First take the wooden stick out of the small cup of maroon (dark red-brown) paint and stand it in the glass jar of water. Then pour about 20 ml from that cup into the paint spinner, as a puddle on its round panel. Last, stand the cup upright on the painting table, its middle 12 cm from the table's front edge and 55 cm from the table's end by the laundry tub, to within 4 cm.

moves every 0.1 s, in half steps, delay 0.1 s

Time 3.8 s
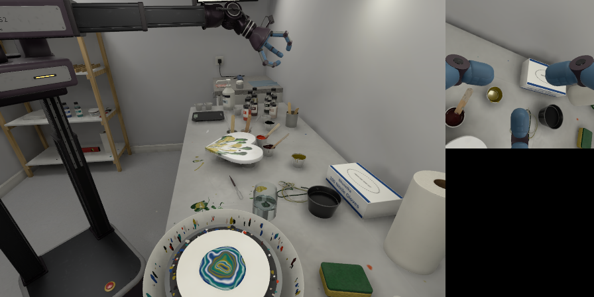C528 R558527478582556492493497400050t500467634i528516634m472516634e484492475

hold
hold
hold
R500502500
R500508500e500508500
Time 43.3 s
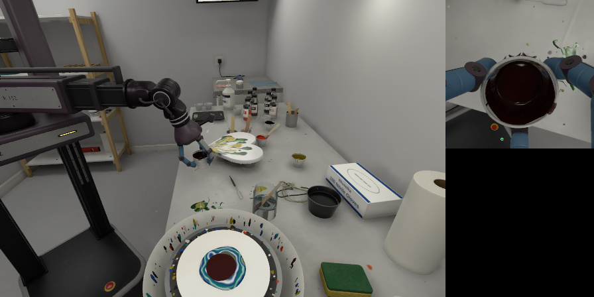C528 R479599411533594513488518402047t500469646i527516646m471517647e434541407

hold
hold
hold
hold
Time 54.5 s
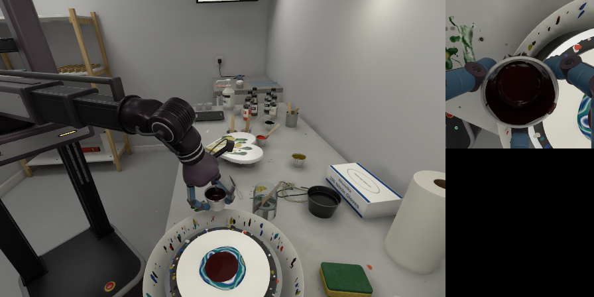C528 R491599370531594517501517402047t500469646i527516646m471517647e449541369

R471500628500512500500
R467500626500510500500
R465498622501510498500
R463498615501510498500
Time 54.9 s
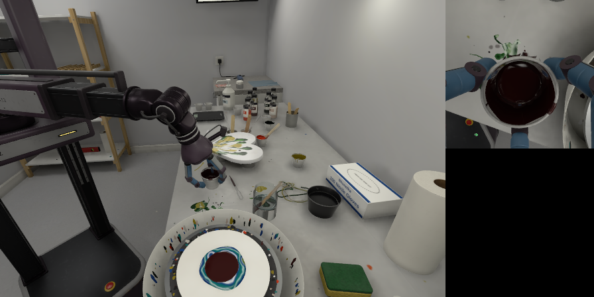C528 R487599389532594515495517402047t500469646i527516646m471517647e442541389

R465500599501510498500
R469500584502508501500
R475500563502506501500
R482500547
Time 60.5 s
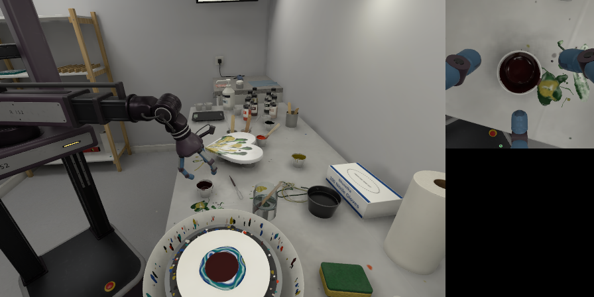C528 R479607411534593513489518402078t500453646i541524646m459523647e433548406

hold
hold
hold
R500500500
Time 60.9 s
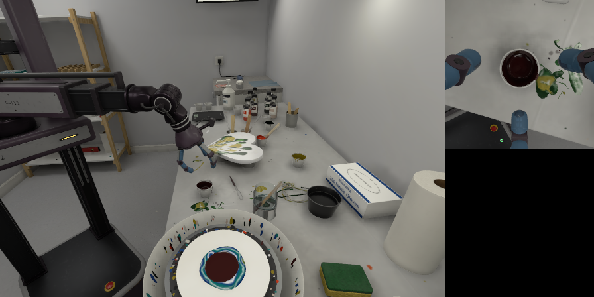C528 R479603411533594513488518402078t500453646i541524646m459523647e434545406

hold
hold
hold
hold
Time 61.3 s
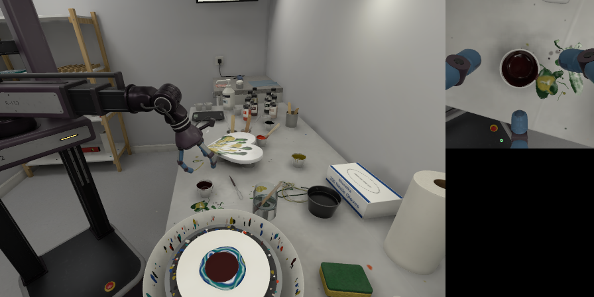C528 R479603411533594513488518402078t500453646i541524646m459523647e434545406

hold
hold
hold
hold
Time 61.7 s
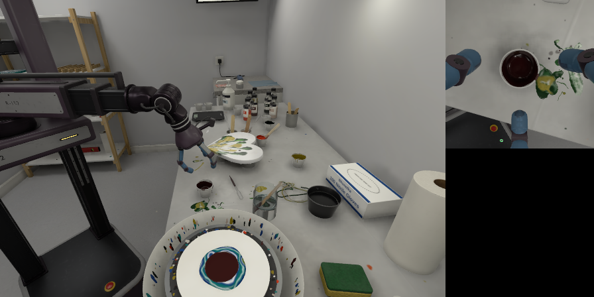C528 R479603411533594513488518402078t500453646i541524646m459523647e434545406

hold
hold
hold
hold
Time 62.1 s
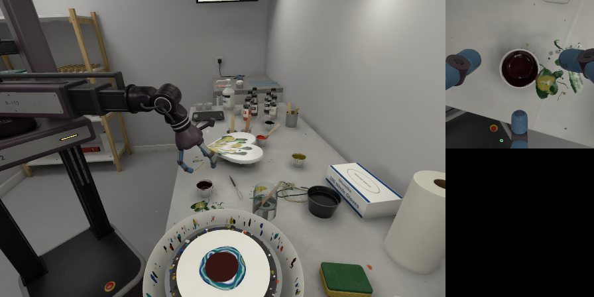C528 R479603411533594513488518402078t500453646i541524646m459523647e434545406

done
